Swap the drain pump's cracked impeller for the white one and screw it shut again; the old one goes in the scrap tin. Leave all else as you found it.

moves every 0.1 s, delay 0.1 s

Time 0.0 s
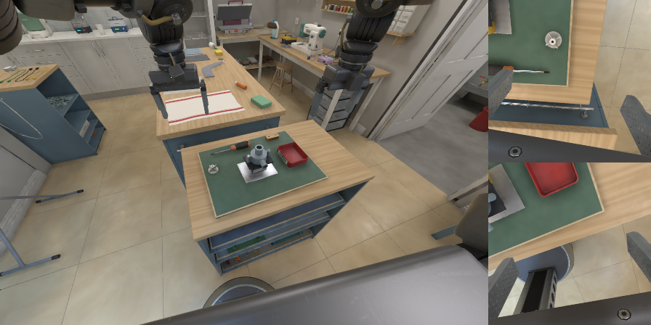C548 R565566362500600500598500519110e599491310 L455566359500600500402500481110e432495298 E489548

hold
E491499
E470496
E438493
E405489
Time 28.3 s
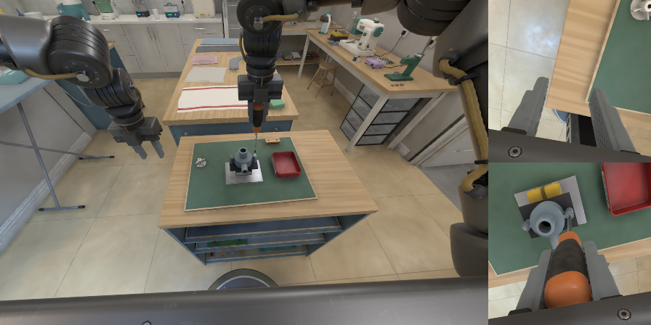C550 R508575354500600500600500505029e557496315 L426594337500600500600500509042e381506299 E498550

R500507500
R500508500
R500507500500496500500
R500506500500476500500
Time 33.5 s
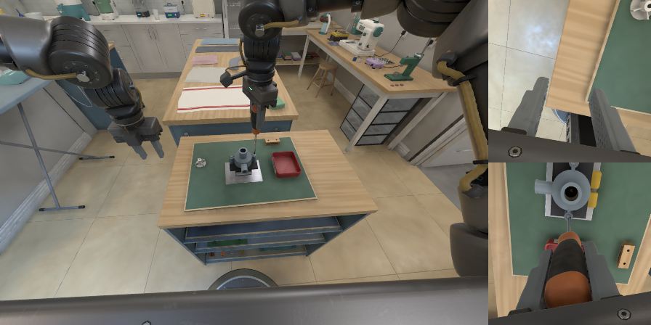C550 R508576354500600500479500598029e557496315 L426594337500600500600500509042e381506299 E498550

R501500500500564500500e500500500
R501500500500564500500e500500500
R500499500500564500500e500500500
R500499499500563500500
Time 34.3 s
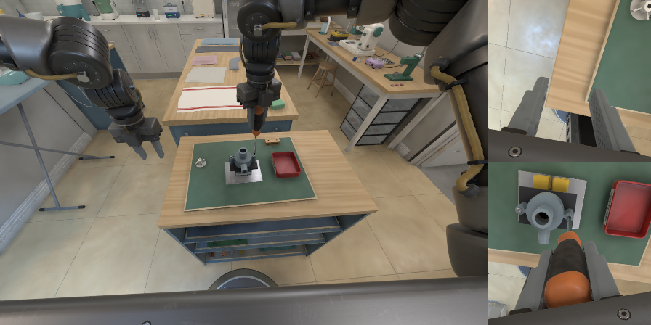C550 R508577354500600500588500548029e558499317 L426595337500600500600500509042e381506299 E498550

R500505500500445500500
R500505501500436500500e496490493
R500505501500435500500e495488491
R500505501500435500500
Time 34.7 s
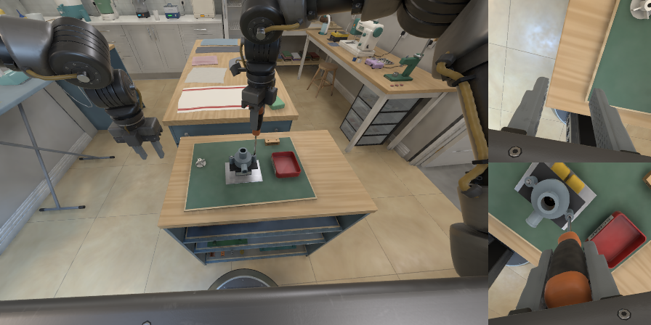C550 R508577354499600500529500596029e557495314 L426595337500600500600500509042e381506299 E498550

R499505501500435500500
R499505500500435499500
R499505500501434500500e492489491
R500505500501434500500e496492493
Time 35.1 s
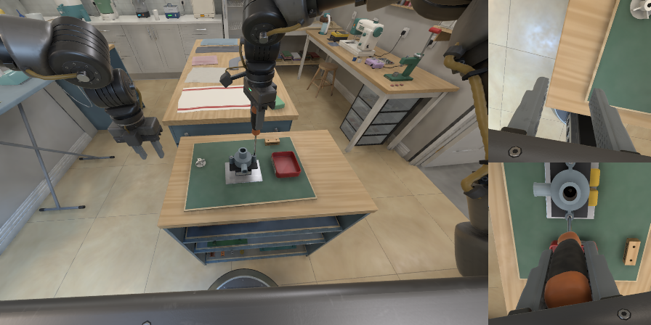C550 R508577354500600500446500584029e554490311 L426594337500600500600500509042e381506299 E498550

R500505500500434500500e497496497
R500505501500434500500e499500500
R500505501500435500500e500501501
R500505500500435500500e501501501
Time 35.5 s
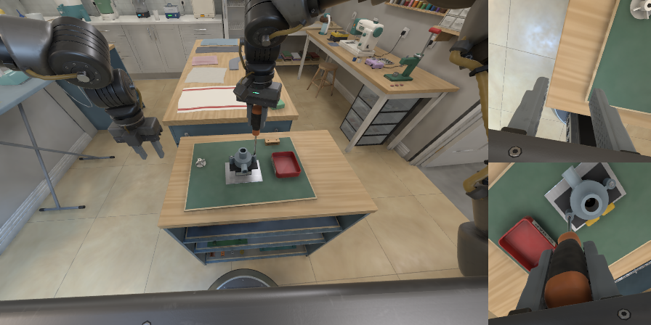C550 R508577354500600500401500514029e553489309 L426594337500600500600500509042e381506299 E498550

R500505500500434501500e502501501
R500505500500434501500e502502502
R500505501500434501500e502503503
R500505500500434501500e502502502
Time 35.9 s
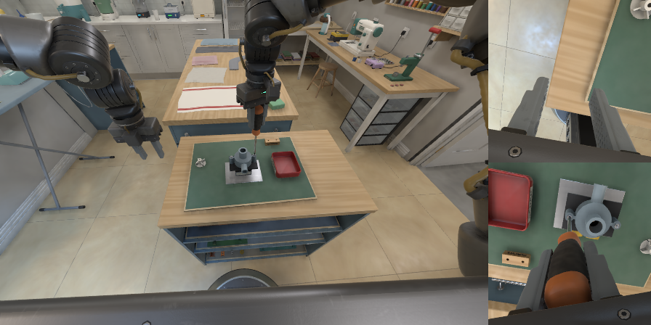C550 R508577354501600500425500433029e553489309 L426594337500600500600500509042e381506299 E498550

R500505500499435501500e502501501
R500505500500435501500e502502502
R500505500499435500500e501502502
R500505501499434500500e502503503
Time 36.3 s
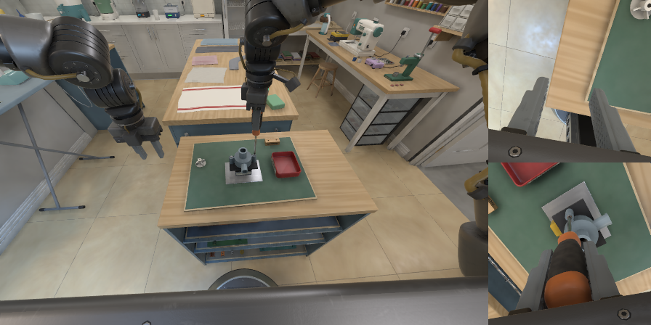C550 R508577354501600500502500400029e553488309 L426594337500600500600500509042e381506299 E498550

R500505501499448500500e502502502
R501505500499470501500
hold
R500505500
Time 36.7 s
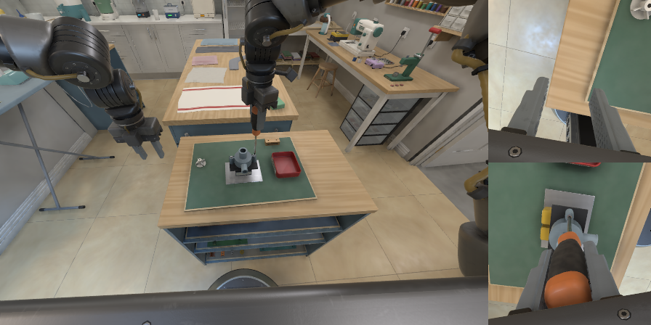C550 R508577354500600500547500412029e553488309 L426595337500600500600500509042e381506299 E498550

hold
R500504500
R500500500
R500496500500503500500
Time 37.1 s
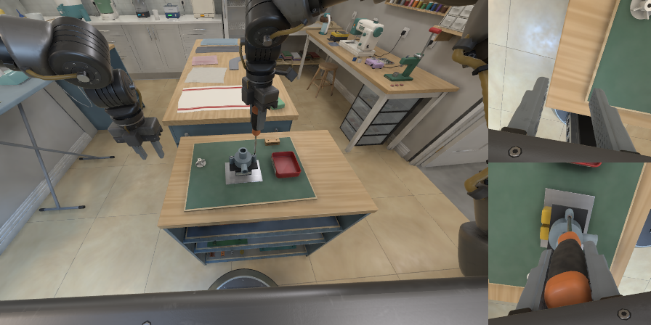C550 R508577354500600500547500412029e553488309 L426595337500600500600500509042e381506299 E498550

R500495500500523500500
R500496499500546500500
R500499499500560500500
R499500500500563500500
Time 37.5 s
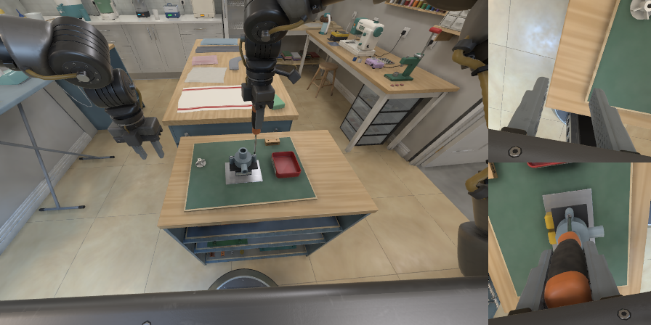C550 R508576354500600500499500400029e555490311 L426594337500600500600500509042e381506299 E498550

R499500500500564500500
R499500500500563500500
R500500500500563500500e503510507
R500499500500564500500e501505503
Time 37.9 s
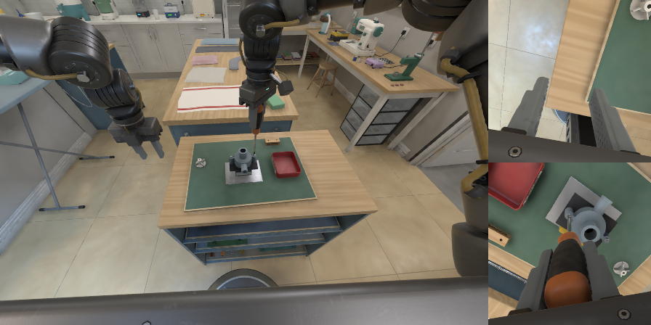C550 R508576354500600500424500436029e557495314 L426595337500600500600500509042e381506299 E498550

R500499500500564500500e500500500
R499499500500564500500e500501501
R500500500500564500500e500500500
R500500500500563500500e500499499
